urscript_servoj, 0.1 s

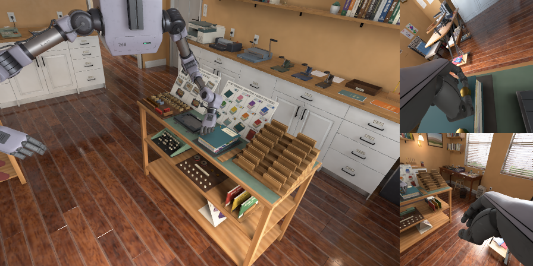R joints 5 65 81 117 -77 -41, 420 -478 307, -19 49 -85, 81 57 15, 14, tips 15 32 125, 22 62 125, 5 61 126, -11 40 66, -27 37 60. L joints -27 30 107 56 -52 -55, 282 334 51, 0 2 -100, -64 77 1, 7, tips 16 -30 108, 22 -58 109, 5 -45 63, -12 -43 56, -28 -40 51. Torso joints 628. Base. Camera 1247 -357 867, -68 46 -56, 51 86 8
servoj([0.0853, 1.1327, 1.4116, 2.0427, -1.3507, -0.7080]) # right
rq_move(218) # right
set_thumb([0.015, 0.032, 0.125]) # right
set_index([0.022, 0.062, 0.125]) # right
set_middle([0.005, 0.061, 0.126]) # right
set_ring([-0.011, 0.040, 0.066]) # right
set_little([-0.027, 0.037, 0.060]) # right
servoj([-0.4756, 0.5221, 1.8595, 0.9858, -0.9092, -0.9686]) # left
rq_move(238) # left
set_thumb([0.016, -0.030, 0.108]) # left
set_index([0.022, -0.058, 0.109]) # left
set_middle([0.005, -0.045, 0.063]) # left
set_ring([-0.012, -0.043, 0.056]) # left
set_little([-0.028, -0.040, 0.051]) # left
set_torso([0.628])
set_base([0.000, 0.000, 0.0000])

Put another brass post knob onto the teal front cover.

servoj([0.0839, 1.1339, 1.4122, 2.0443, -1.3489, -0.7085]) # right
set_index([0.022, 0.062, 0.126]) # right
set_ring([-0.012, 0.040, 0.066]) # right
servoj([-0.3159, 0.5419, 1.7477, 1.1654, -1.2668, -1.4352]) # left
rq_move(255) # left
set_thumb([0.018, -0.042, 0.104]) # left
set_index([0.021, -0.047, 0.103]) # left
set_little([-0.028, -0.040, 0.050]) # left
set_base([0.000, 0.000, 0.0002])
